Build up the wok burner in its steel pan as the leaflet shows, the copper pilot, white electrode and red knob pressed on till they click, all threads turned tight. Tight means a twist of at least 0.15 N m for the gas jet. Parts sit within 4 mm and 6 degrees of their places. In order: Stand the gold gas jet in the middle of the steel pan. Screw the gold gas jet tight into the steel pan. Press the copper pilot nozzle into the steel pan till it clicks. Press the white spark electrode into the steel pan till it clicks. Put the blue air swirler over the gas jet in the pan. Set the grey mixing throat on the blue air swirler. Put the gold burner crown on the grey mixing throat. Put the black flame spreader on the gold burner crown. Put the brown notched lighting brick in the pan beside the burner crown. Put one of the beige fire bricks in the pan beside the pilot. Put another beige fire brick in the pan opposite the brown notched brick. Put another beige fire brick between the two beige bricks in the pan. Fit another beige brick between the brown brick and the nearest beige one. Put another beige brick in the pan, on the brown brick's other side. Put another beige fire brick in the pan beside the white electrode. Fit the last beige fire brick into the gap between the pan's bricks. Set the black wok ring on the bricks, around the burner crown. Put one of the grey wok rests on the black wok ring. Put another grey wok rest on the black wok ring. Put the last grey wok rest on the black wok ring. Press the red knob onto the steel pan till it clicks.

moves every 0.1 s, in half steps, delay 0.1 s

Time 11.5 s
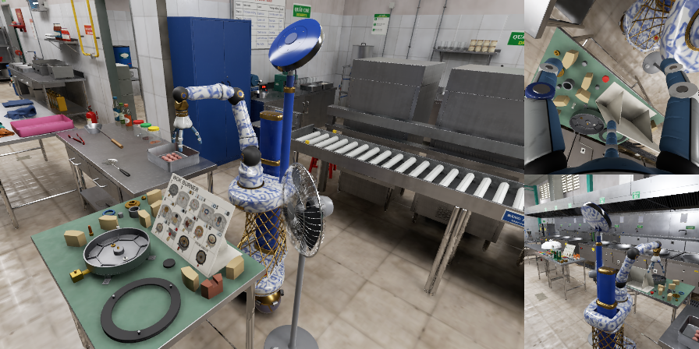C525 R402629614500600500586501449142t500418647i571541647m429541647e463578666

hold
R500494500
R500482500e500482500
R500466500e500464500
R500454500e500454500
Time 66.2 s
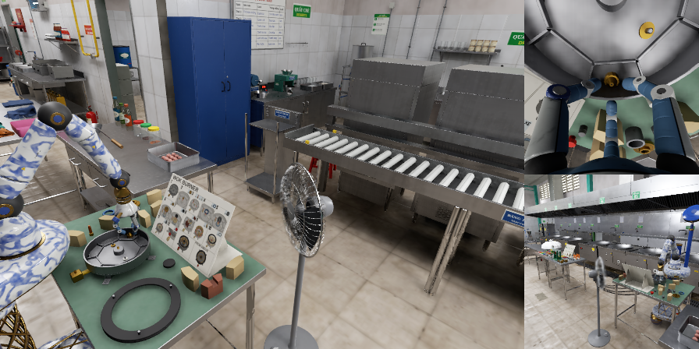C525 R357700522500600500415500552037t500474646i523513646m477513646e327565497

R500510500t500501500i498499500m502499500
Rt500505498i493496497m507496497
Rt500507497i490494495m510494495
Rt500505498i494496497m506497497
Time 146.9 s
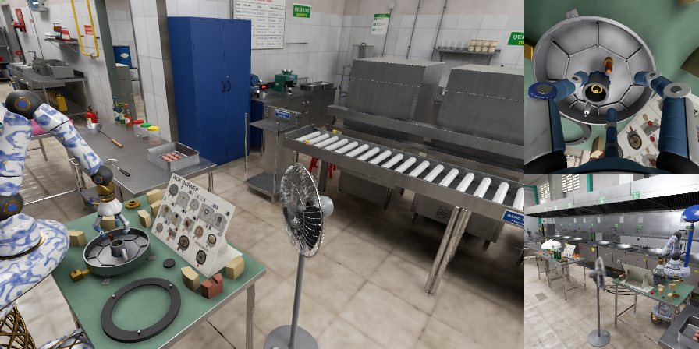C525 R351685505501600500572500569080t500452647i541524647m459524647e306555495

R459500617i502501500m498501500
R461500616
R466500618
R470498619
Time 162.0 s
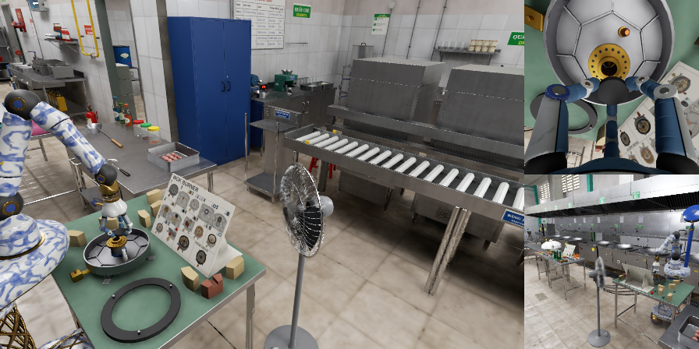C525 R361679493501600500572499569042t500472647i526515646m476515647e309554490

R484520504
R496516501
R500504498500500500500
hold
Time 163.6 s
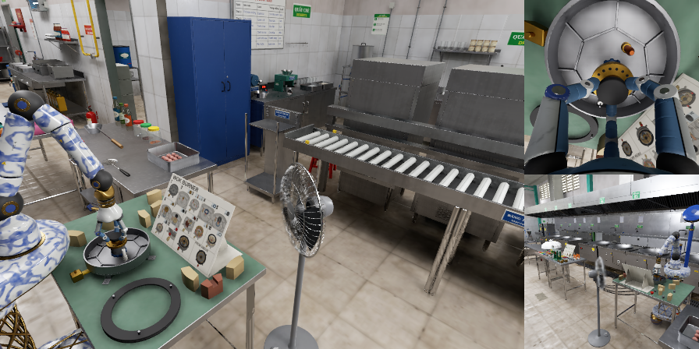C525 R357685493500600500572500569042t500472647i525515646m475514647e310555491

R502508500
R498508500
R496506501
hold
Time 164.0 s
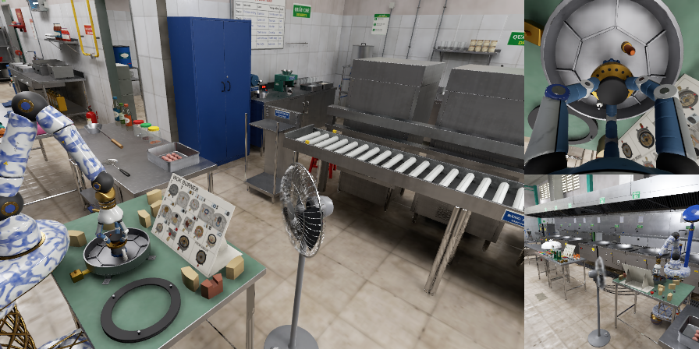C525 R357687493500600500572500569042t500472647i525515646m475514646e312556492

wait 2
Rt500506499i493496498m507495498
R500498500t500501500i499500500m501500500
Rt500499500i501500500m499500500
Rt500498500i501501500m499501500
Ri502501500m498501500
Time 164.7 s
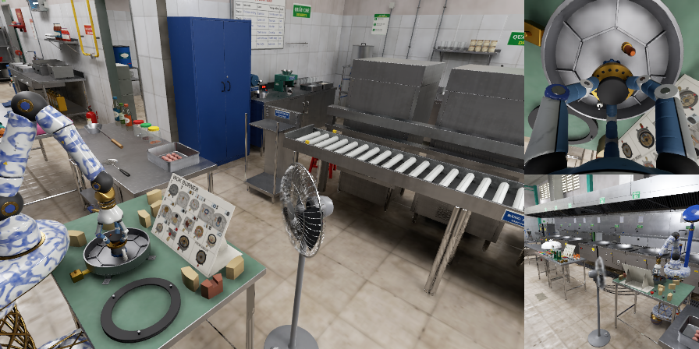C525 R357687493500600500572500569046t500470647i527516646m474515647e312556492

Rt500498500m498501500
Rt500494500i505502500m495503500
Ri503502500
Ri502501500
hold
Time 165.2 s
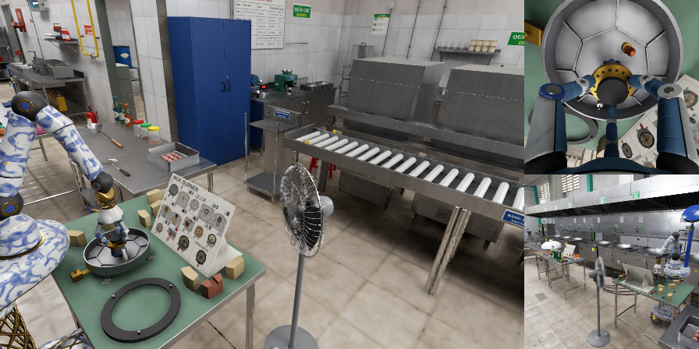C525 R357687493500600500572500569056t500464647i531518647m469518647e312556492

R500484500
R500462500
R498450500
R500448500
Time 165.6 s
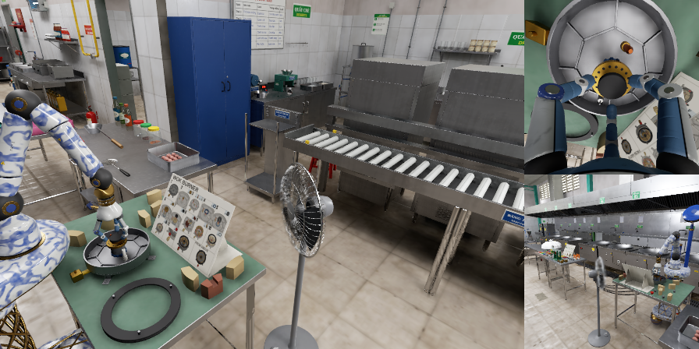C525 R357682493500600500572500569057t500464647i531518647m468518647e309554490

R500464500498500500500
R500484498
hold
hold
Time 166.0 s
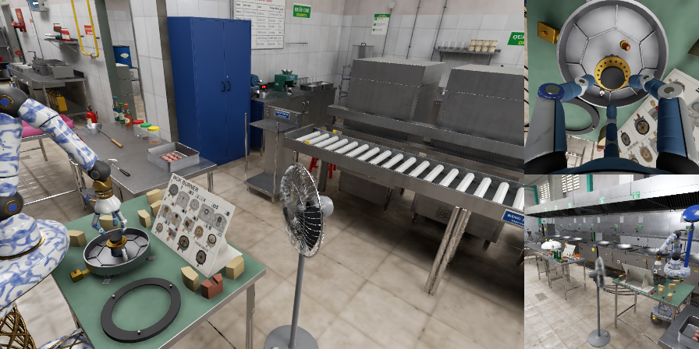C525 R357675493500600500572500569057t500464647i531518647m468519647e304551485

hold
hold
R500500502
R500502502
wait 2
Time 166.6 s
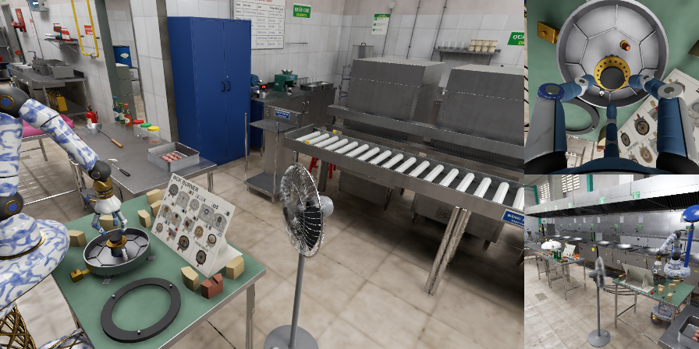C525 R357676493500600499572500569057t500464647i531518647m468519647e304551485

hold
B497498498
B491491493
B483483486
B476478480
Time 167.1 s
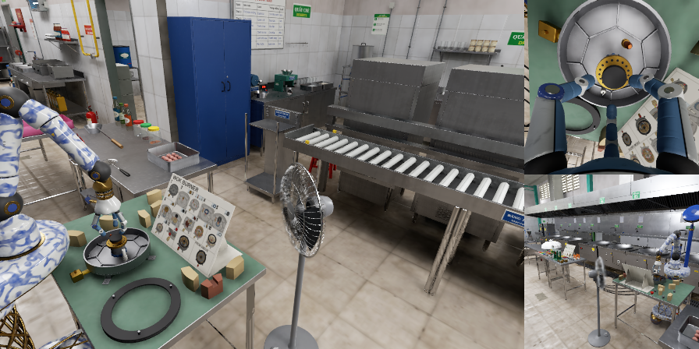C525 R358676491500600499573500569057t500464647i531518647m468519647e305551483

B472475477
B472474478
B475476480
B482483485
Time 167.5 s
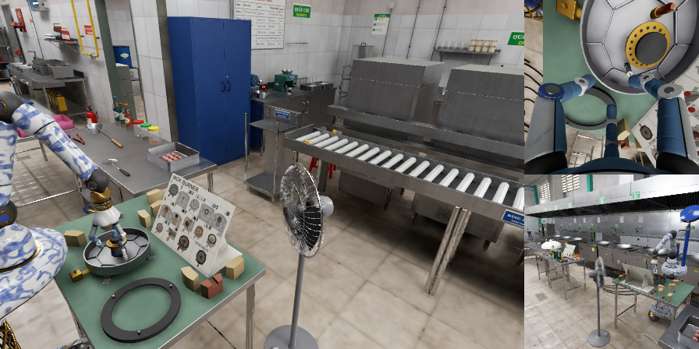C525 R365676471500600499577500564057t500464647i531518647m468519647e312551468

B490491491
B497494492
B500488483
B500479469
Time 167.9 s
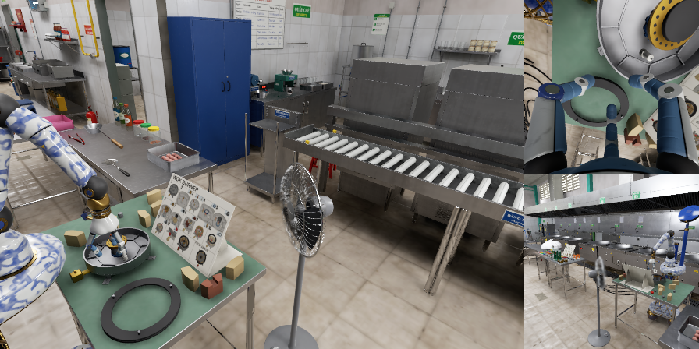C525 R369676462500600499579500562057t500464647i531518647m468519647e316551460

B499470454
B499463442
B499457434
B498453428
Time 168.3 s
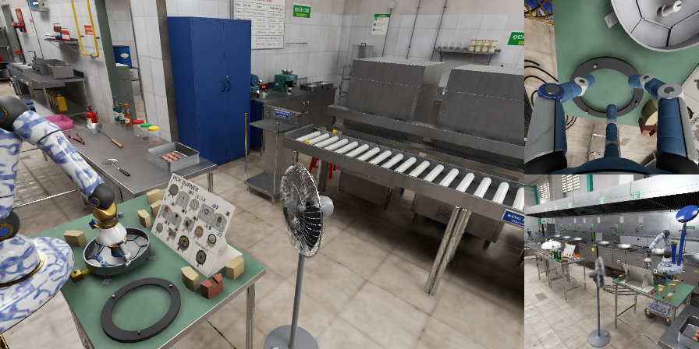C525 R383676446500600499586500551057t500464647i531518647m468519647e330551451

B498452425
B498455428
B498457434
B499463444
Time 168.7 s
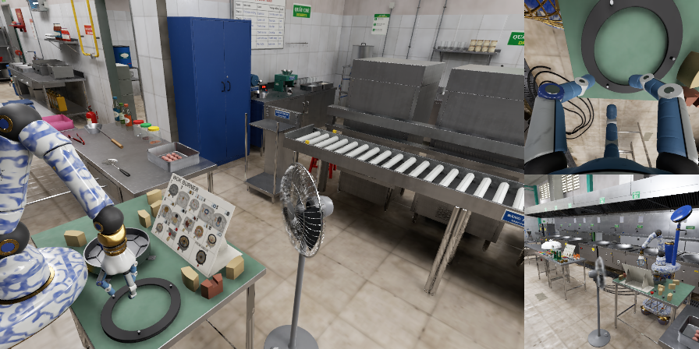C525 R402676415500600499595500532057t500464647i531518647m468519647e351551431

B500471456
B500481470
B500491486
hold
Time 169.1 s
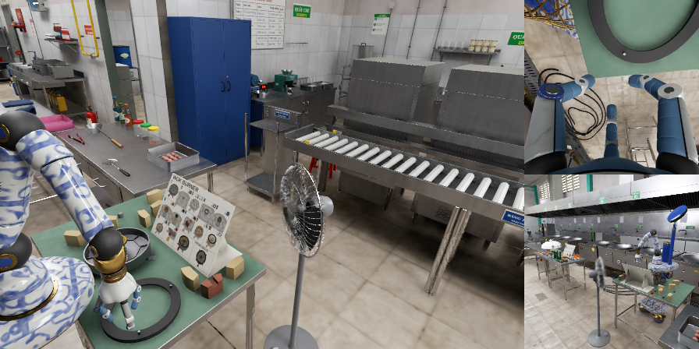C525 R410676394500600499598500519057t500464647i531518647m468519647e362551416

hold
hold
hold
R503488504
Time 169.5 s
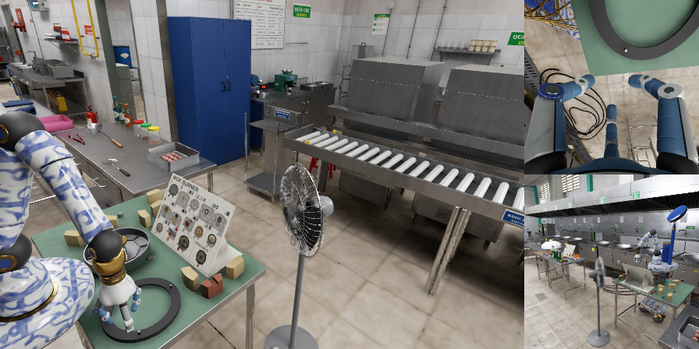C525 R411676393500600499598500519057t500464647i531518647m468519647e362551416

R508478511t500498499i502501500m499501499
R526484531502500502500t500496499i503502500m497501499
R550494554503498504500t500497500m497501500
R569498575503498504500i502501500
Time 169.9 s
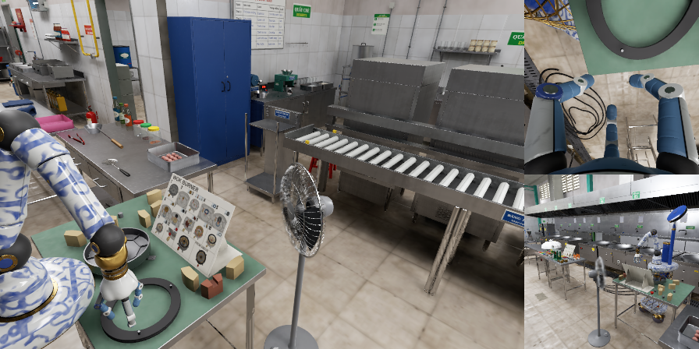C525 R413673396500600500598500519060t500462646i533519647m467519646e361551416

R577498588505498503500
R579500594506498503500
R581500594506498503500
R581500594506498501500e545542548
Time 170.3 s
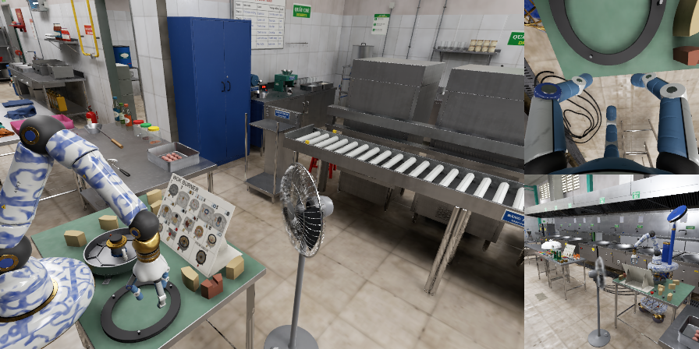C525 R428673414496600502598504520064t500460647i534520647m465520647e370557426

R581500594506498501500
R581500594506498501500
R583502592506498501500
R579514590506498501500
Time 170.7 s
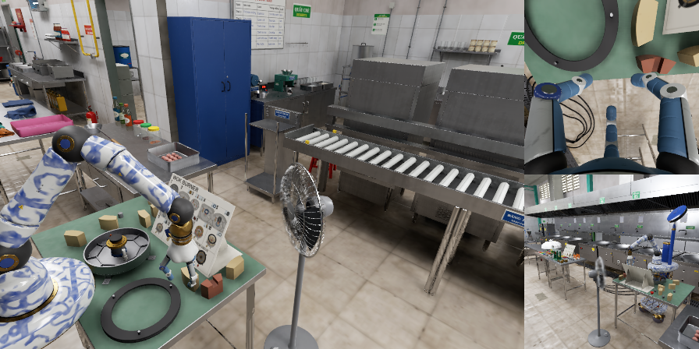C525 R445673433493600505597505522064t500460647i534520647m465520647e380566436

R570532583506498501500
R551558562
R532576540504500499500
R513566518e524542515
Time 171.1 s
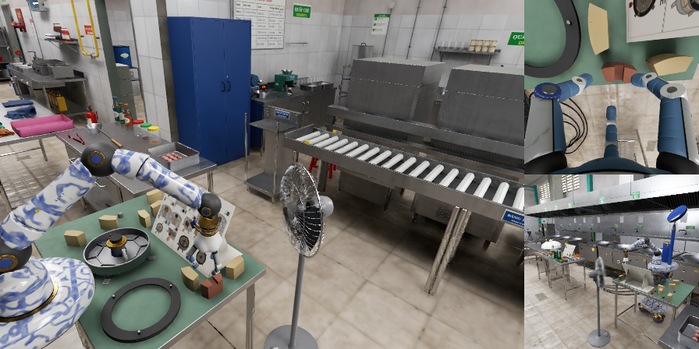C525 R458680451491599507597507523064t500460647i534520647m465520647e391580442

R505546505
R500522500
hold
hold
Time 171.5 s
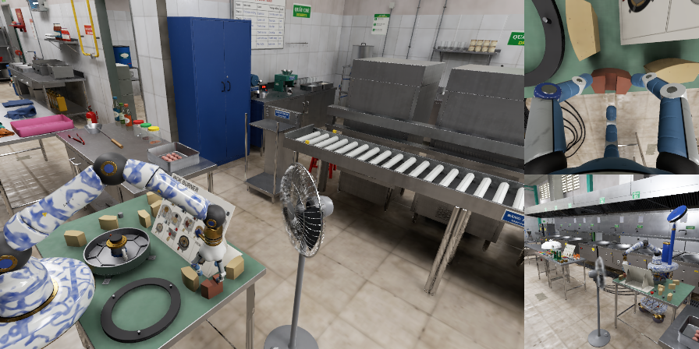C525 R460690453491599509597507523064t500460647i534520647m465520647e395587444

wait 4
R500500498
hold
R500500498
hold
hold
R498510500500504500500
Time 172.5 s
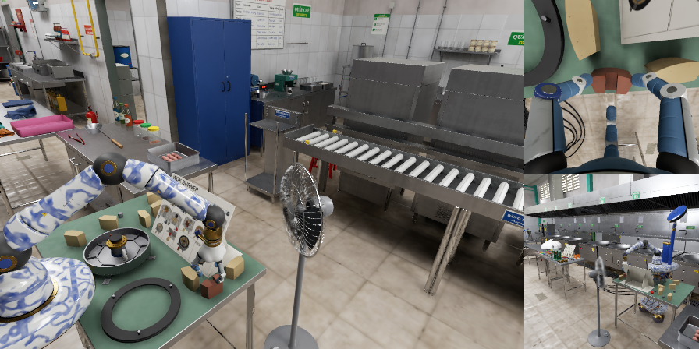C525 R460690453492599509597506523064t500460647i534520647m465520647e395587444

R498522500500508500500
R496540501500508500500
R498550502
R498544502
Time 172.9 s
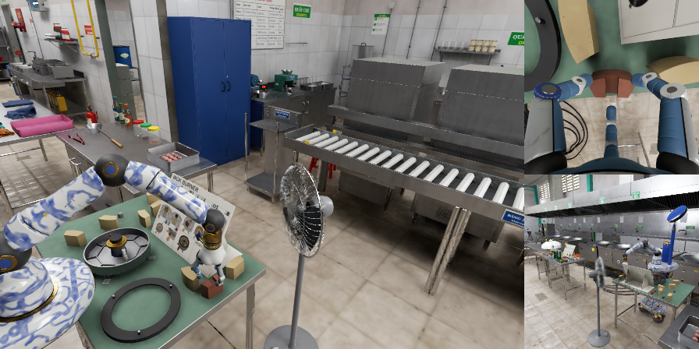C525 R460695453492599509598506519064t500460647i534520647m465520647e396589445

R500528502t500503500i498498500m503499500
R498516500t500505500i496497500m505498500
Rt500505500m505498500
Rt500506500i496498500m505497500
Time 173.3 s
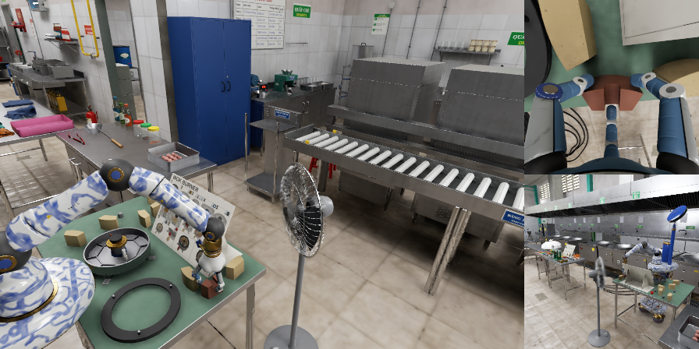C525 R459702453492599509598506519059t500463647i533519647m467519647e398592445

Rt500506500i496498500m505497500
Rt500506500i496498500m505497500
Rt500500499i496498500m500499500
Rt500503499i498499500m503498499
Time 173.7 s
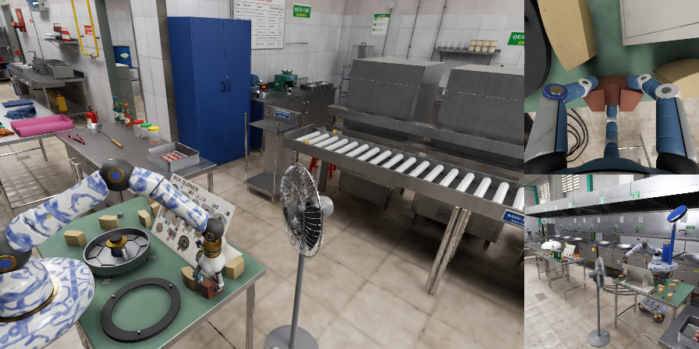C525 R459702453492599509598506519049t500468647i528516647m472516647e398592445

Rt500506498i495497498m507496497
Rt500510497i491495497m512493496
R500500500t500510497i489495496m513492495
hold
Ri491498497
R500496500m512492496
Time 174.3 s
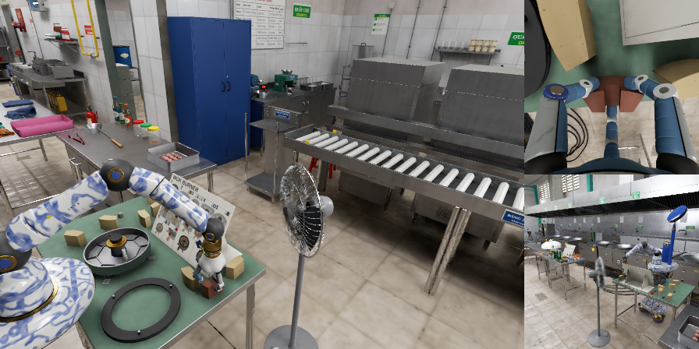C525 R459702453492599509598506519044t500471646i526513646m472516647e398592445

R500478500
R500454498
R489422495500496500500
R473398496500490500500i492500498m512491495e455434494
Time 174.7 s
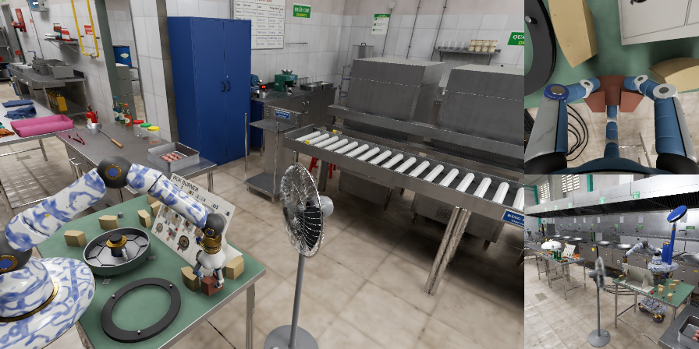C525 R459698453492599509598506519043t500472646i525513645m472517647e397590445

R447410497500482498500
R421438501500472498500
R402470505498466498500
R390488507498462500500
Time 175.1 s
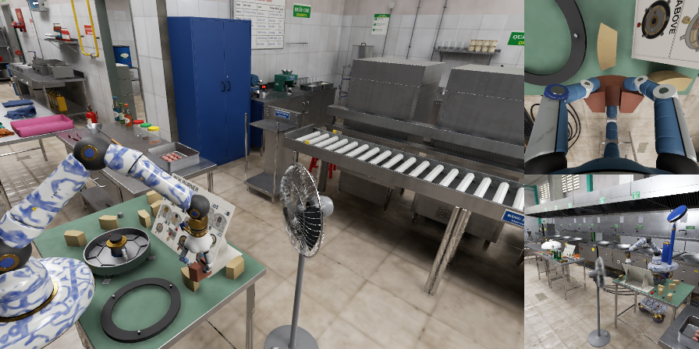C525 R447680453493599508594504534043t500472646i524514645m471517647e385575443

R384498510498458500500
R382500510498458500500
R385498512498458500500i493501498m513490495
R387498513498458500500
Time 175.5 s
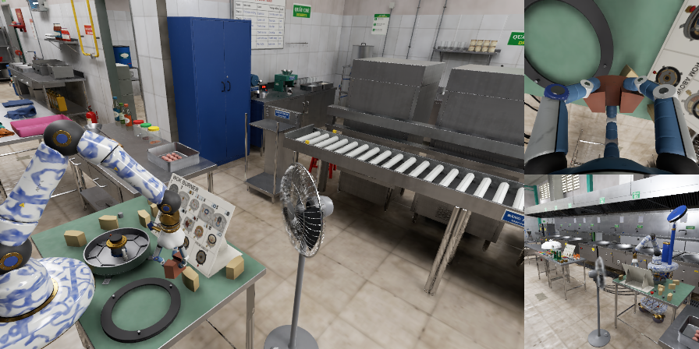C525 R423680455492600505580503559043t500472646i524514645m471517647e371563440

R387498515496456501500
R387498517496456501500
R390500521498456502500
R390500521498456502500
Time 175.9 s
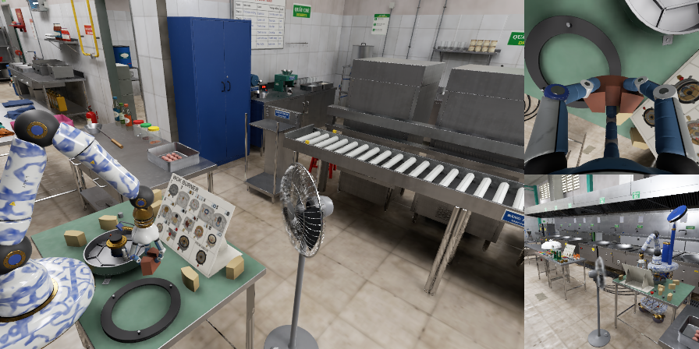C525 R403679457493600502561503579043t500472646i524515645m471516647e358555435

R392498523498456502500
R392498525498456502500
R393498527498454502500
R395498528498456502500
